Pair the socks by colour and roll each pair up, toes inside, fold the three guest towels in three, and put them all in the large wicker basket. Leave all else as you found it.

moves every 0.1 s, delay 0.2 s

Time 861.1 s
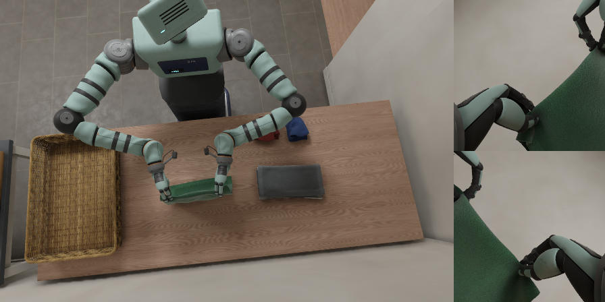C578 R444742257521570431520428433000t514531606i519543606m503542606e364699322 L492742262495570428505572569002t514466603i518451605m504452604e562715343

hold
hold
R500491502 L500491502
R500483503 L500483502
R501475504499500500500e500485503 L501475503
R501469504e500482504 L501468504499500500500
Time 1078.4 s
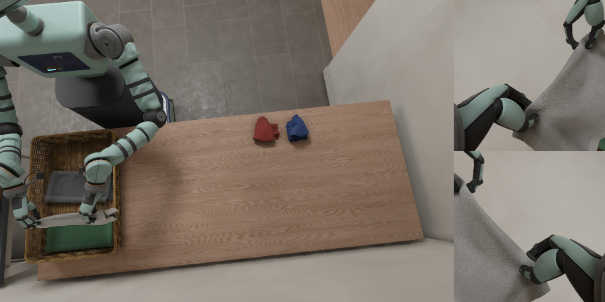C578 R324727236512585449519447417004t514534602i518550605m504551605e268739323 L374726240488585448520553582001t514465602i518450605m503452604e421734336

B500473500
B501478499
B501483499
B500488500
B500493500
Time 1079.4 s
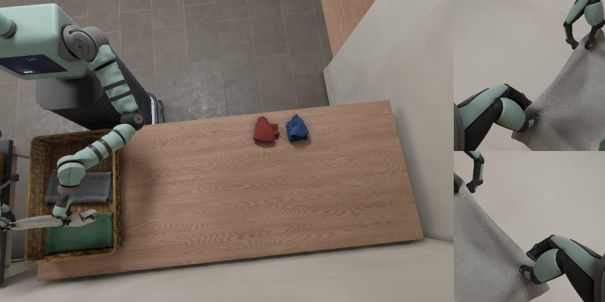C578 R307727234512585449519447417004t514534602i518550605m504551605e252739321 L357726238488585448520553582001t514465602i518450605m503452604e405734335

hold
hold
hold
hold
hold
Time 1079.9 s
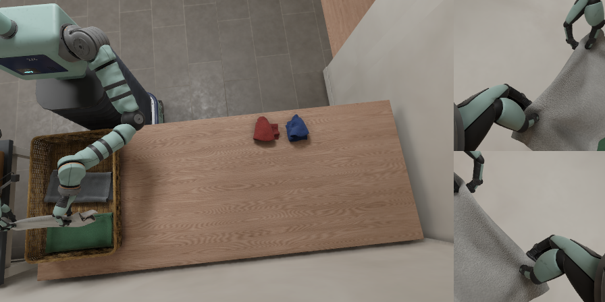C578 R307727234512585449519447417004t514534602i518550605m504551605e252739321 L357726238488585448520553582001t514465602i518450605m503452604e405734335

hold
Le504495498
Le516483496
Le524473495
Le524468495
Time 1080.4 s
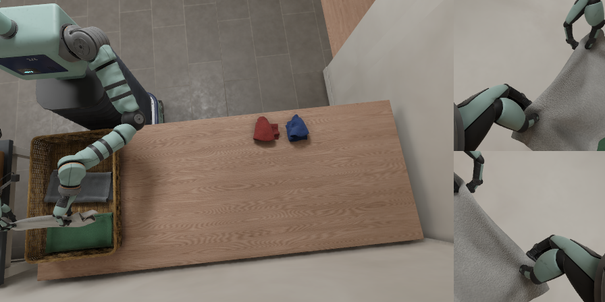C578 R307727234512585449519447417004t514534602i518550605m504551605e252739321 L356726238488584448520553582001t514465602i518450605m503452604e408731334

Le522465495
Le518465495
Le511475496
hold
hold
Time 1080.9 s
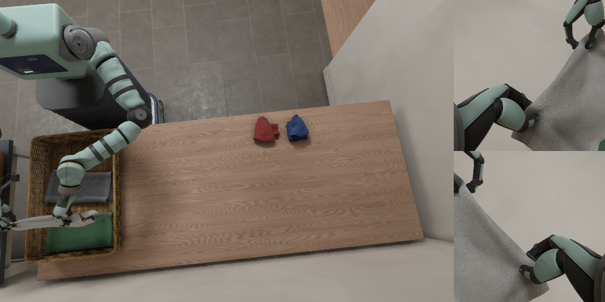C578 R307727234512585449519447417004t514534602i518550605m504551605e252739321 L357726238488584448519554582001t514465602i518450605m503452604e419715332

hold
hold
Re497497498
Re484487493
R500498501e473476489
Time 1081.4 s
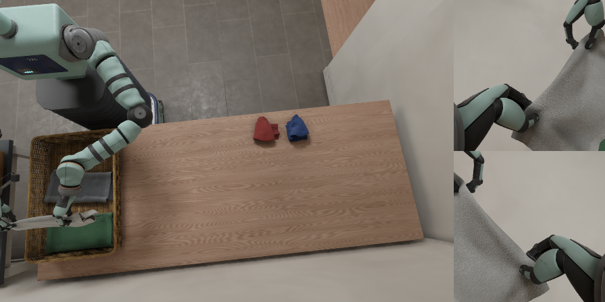C578 R307727234512585449519447417004t514534602i518550605m504551605e251739321 L357726238488585448520553582001t514465602i518450605m503452604e419714332

Re471469487
Re473466488
Re476464489
Re481465490
R499498502
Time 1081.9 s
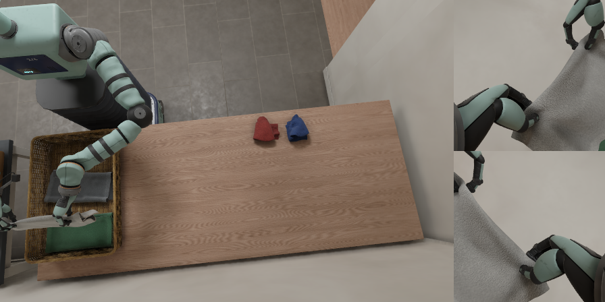C578 R307727234511585448519447417004t514534602i518550605m504551605e237722315 L357726238488585448520553582001t514465602i518450605m503452604e419714332

hold
hold
hold
hold
R500500495498500500500 L500500495498499500500
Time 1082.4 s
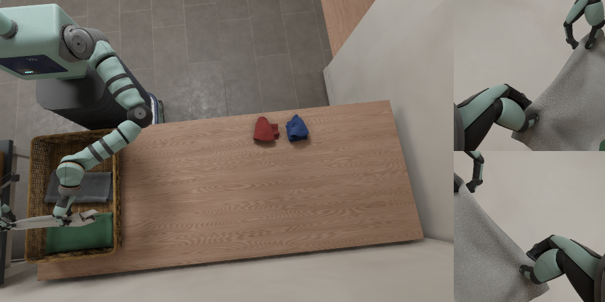C578 R307727234512585449519447417004t514534602i518550605m504551605e234718314 L357726238488585448520553582001t514465602i518450605m503452604e419714332

R499502487496500499500 L499502488496499501500
R498505480494499498500e505500498 L498505481495498502500
R498507476493499498500e507501498 L499506477493498502500
R498507476493500498500e511503498 L498507477493498502500
R499508478493500498500 L499509479493498501500
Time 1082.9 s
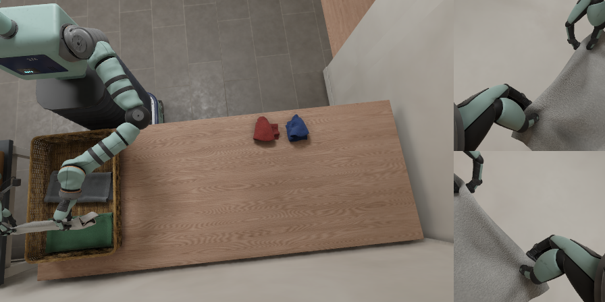C578 R307729226514581443519442421003t514534602i518550605m504551605e237718313 L356728231488581443517559579001t514465602i518450605m503452604e414718330

R499508481493500499500 L500509481494498501500
R500509483494500499500 L500510483495499501500
R500510484495500499500 L500511485495500501500
R501511485496500499500 L501513486495500501500
R501512487497500499500 L501514487496500501500
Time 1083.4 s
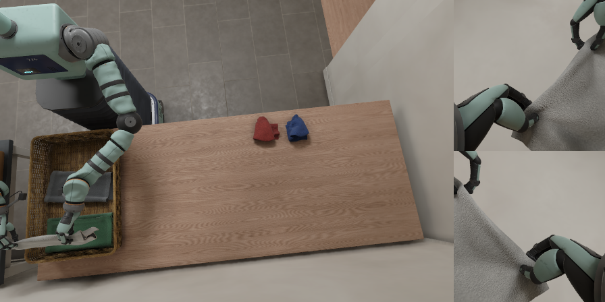C578 R306734214516574435517433428003t514535602i518551605m504551605e244721312 L356734219488574434513567573001t514464602i518450605m503452604e404722327

R501513489497500499500 L501515488497500500500
R501513492497500499500 L501515491497500500500
R500512495 L501514495
R500511500499500500500 L500513500
R500511504 L500512504500499500500
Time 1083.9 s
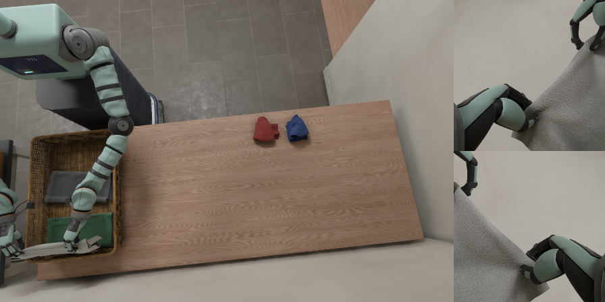C578 R307742207517570431516429432003t514535602i518551605m504551605e252725313 L357743211487570430513572569001t514464602i518450605m503452604e394727326

R500510507500500500500 L500511508
R499510510501500500500 L499510511501499500500
R499510512502500501500 L499510512502499500500
R498510513502500501500 L499510513502499499500
R498510513502500500500e493504503 L499509513502499499500
